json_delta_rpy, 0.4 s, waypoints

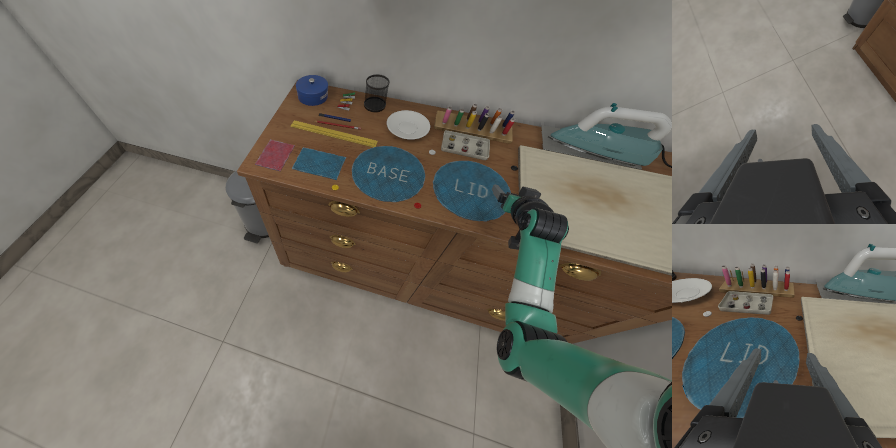R 182 -717 898, 28 -78 -56, -94 -33 0, 66. L 238 200 618, 48 0 -88, 0 -100 0, 80. Base. Camera 243 -53 1511, 33 -41 -85, -77 -63 0

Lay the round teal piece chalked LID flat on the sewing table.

{"right": {"position": {"x": 14.7, "y": -42.9, "z": -58.1}, "rotation": {"roll": 14.2, "pitch": 5.1, "yaw": 0.2}, "grip": 0.50}, "left": {"position": {"x": 0.1, "y": -0.6, "z": -0.1}}, "base": {"forward": 0.1, "left": 0.0, "turn_left": 0.0}}
